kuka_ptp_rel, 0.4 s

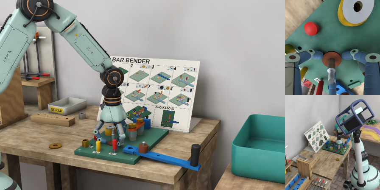R joints 39 20 114 11 38 20, 320 -273 2, 0 0 -100, 40 -92 0, 51, tips 0 -34 135, 29 17 134, -29 17 134. Torso joints 164. Base. Camera -929 -970 570, 88 41 -26, 42 -91 -2

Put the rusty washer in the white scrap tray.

PTP_REL {A1 -0.01, A2 0.10, A3 -0.07, A4 0.00, A5 -0.02, A6 0.01}
GRIP(43.8)
SET_thumb({thumb_x 0.0, thumb_y 1.4, thumb_z -1.0})
SET_index({index_x -4.5, index_y -3.2, index_z -2.1})
SET_middle({middle_x 4.5, middle_y -3.6, middle_z -2.3})
